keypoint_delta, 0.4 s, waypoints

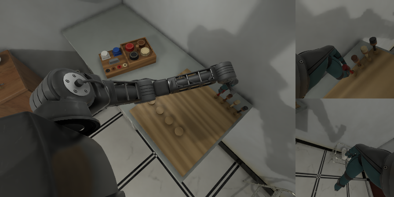R 342 572 -440, 0 100 0, 95 0 31, 96, tips 15 -12 123, 21 106 124, 4 106 125, -13 107 122. L 423 643 365, 0 100 -1, -91 0 -42, 8, tips 15 -30 124, 16 -63 125, 7 -43 71, -10 -40 63. Base. Head 72 64. Camera 1501, 0 90 44, 100 0 0

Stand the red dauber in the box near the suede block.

Rt500500500i500500500m500500500r500500500 L485436506506500502491500496t501488497i501512497m500500496r500500496 B500500500 E499500
